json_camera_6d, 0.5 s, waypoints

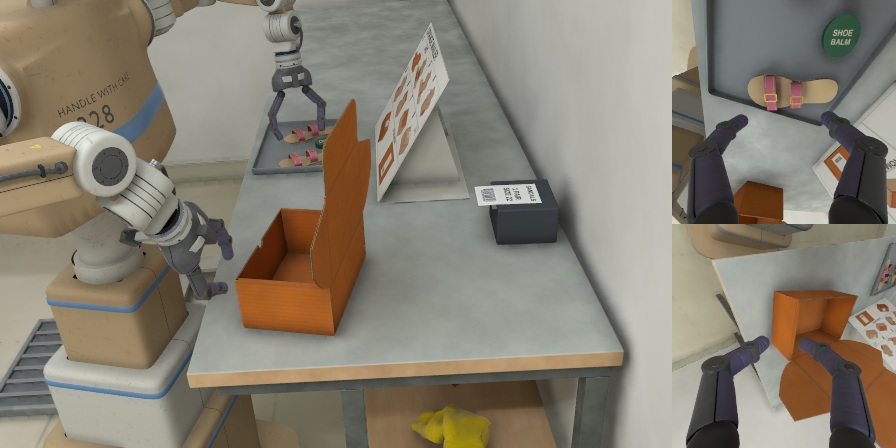R -161 65 1028, 30 43 85, 10 -90 42, 34, tips 0 -25 146, 0 25 146. L -84 -220 1685, 15 93 33, 94 -24 25, 87, tips 0 52 146, 0 -51 147. Base. Camera 726, -8 -86 -49
{"right": {"position": [-0.161, 0.065, 1.028], "rotation": [-0.950, 0.038, 0.310, 0.100, -0.904, 0.416], "gripper": 0.034, "thumb": [0.000, -0.025, 0.146], "index": [0.000, 0.025, 0.146]}, "left": {"position": [-0.084, -0.220, 1.685], "rotation": [-0.316, -0.267, 0.910, 0.937, -0.238, 0.255], "gripper": 0.087, "thumb": [0.000, 0.052, 0.146], "index": [0.000, -0.051, 0.147]}, "base": [0.000, 0.000, 0.000]}

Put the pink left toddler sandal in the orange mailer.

{"right": {"position": [-0.161, 0.065, 1.028], "rotation": [-0.950, 0.038, 0.310, 0.100, -0.904, 0.416], "gripper": 0.034, "thumb": [0.000, -0.026, 0.146], "index": [0.000, 0.025, 0.146]}, "left": {"position": [-0.080, -0.174, 1.708], "rotation": [-0.316, -0.267, 0.910, 0.937, -0.238, 0.255], "gripper": 0.072, "thumb": [0.000, 0.046, 0.146], "index": [0.000, -0.041, 0.147]}, "base": [0.000, 0.000, 0.000]}
